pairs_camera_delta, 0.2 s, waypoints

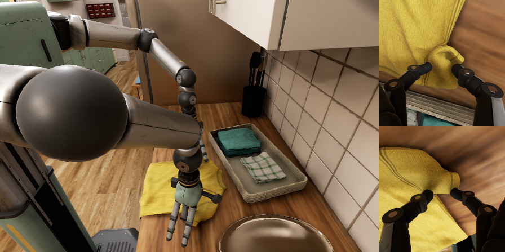R 5 273 644, 4 83 55, -40 52 -76, 25, tips 0 -22 145, 23 101 131, 0 21 147, -23 102 129. L 17 114 870, 11 94 33, -25 -29 92, 29, tips 0 24 145, 23 -102 129, 0 -23 146, -23 -102 129. Base. Camera 1524, -4 -83 -55

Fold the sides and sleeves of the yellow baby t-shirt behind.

R: position x=+0 y=+2 z=+2 rotation rx=-0.1 ry=-1.7 rz=-1.1 grip=+1 thumb thumb_x=+0 thumb_y=+0 thumb_z=+0 index index_x=+0 index_y=+2 index_z=-2 middle middle_x=+0 middle_y=+0 middle_z=+0 ring ring_x=+0 ring_y=+1 ring_z=-1 | L: position x=+0 y=+3 z=+2 rotation rx=-0.6 ry=-2.0 rz=-0.6 grip=+1 thumb thumb_x=+0 thumb_y=+0 thumb_z=+0 index index_x=+0 index_y=+0 index_z=-1 middle middle_x=+0 middle_y=+0 middle_z=+0 ring ring_x=+0 ring_y=+0 ring_z=-1 | base forward=+0 left=+0 turn_left=+0.0
